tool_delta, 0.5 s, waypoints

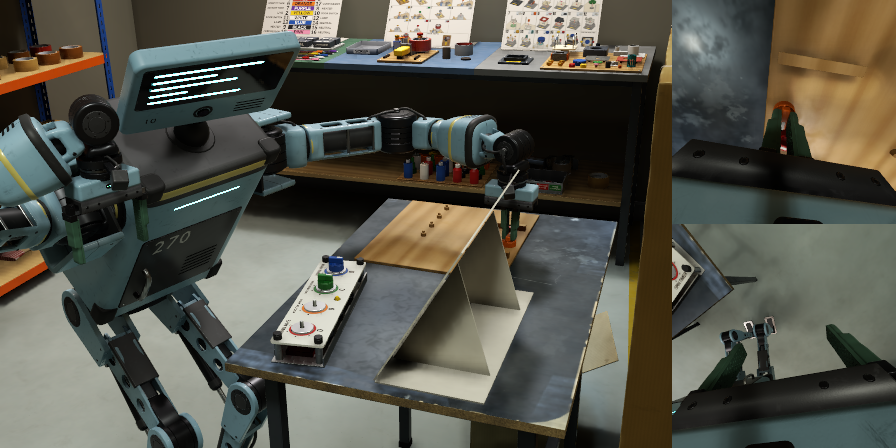R -387 512 1224, -1 100 0, -67 -1 -74, 109. L 372 739 1740, 0 100 1, -87 -1 49, 9. Base. Camera 776, -1 37 93, 100 4 0

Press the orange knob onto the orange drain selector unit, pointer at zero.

R500500500 L663569456500500547491 B500500500
